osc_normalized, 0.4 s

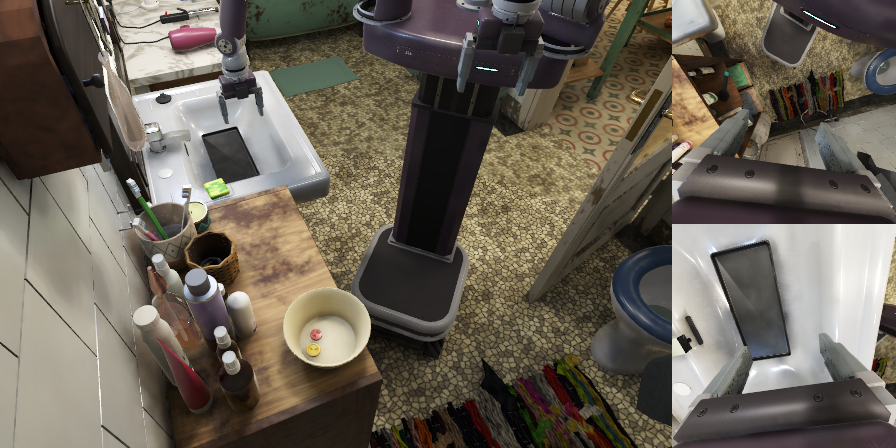R 124 -570 881, 0 -1 -100, -72 69 -1, 94. L 279 88 1216, 0 0 -100, -28 96 0, 94. Camera 1038 99 1632, -62 -25 -75, -38 92 1

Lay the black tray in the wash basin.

[0.001, 0.005, 0.373, 0.000, 0.000, 0.000, -1.00, 0.000, 0.000, 0.000, 0.000, 0.000, 0.000, -1.00]
